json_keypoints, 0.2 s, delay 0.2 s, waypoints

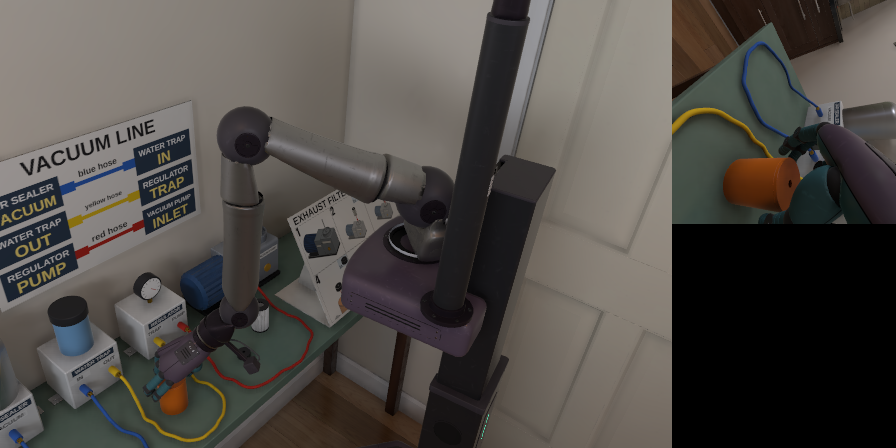R 422 344 71, 47 -9 -88, 21 98 1, 68, tips 14 5 125, 24 88 125, 6 88 126, -10 40 63, -22 39 57. Base. Camera -244 902 1015, 40 -74 -54, -86 -51 6
{"arm": {"points": [365.9, 354.7, 176.1, 412.9, 300.8, 70.1, 431.2, 386.9, 71.0], "thumb": [14.5, 5.2, 124.7], "index": [23.8, 88.4, 125.4], "middle": [6.0, 88.0, 125.5], "ring": [-10.1, 40.2, 63.2], "little": [-21.5, 39.5, 57.1]}, "base": [0.0, 0.0, 0.000]}

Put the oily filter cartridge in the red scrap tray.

{"arm": {"points": [342.6, 328.6, 238.9, 390.7, 272.1, 134.1, 409.5, 361.3, 134.3], "thumb": [14.6, 4.4, 124.6], "index": [23.8, 89.9, 125.4], "middle": [6.0, 89.9, 125.5], "ring": [-10.0, 40.0, 65.5], "little": [-21.0, 38.8, 59.4]}, "base": [0.2, -0.2, 0.000]}
